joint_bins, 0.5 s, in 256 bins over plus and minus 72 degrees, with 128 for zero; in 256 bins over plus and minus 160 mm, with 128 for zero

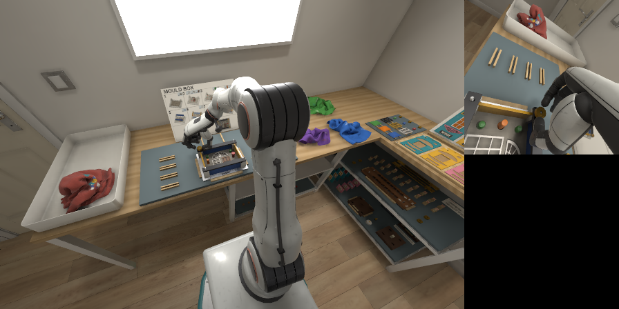R joints 4 19 100 25 66 -116, 620 91 83, 1 -1 -100, 35 94 -1, 14, tips 24 42 155, 24 92 156, 9 62 105, -14 57 94, -30 56 85. Torso joints 403. Base. Camera 16 130 669, 64 -23 -74, -34 -94 0

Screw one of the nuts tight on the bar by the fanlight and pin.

122 156 86 81 197 52 25 128 127 128 128 128 129 128 128 128 128 128 128 127 128 127 128 128 128 128
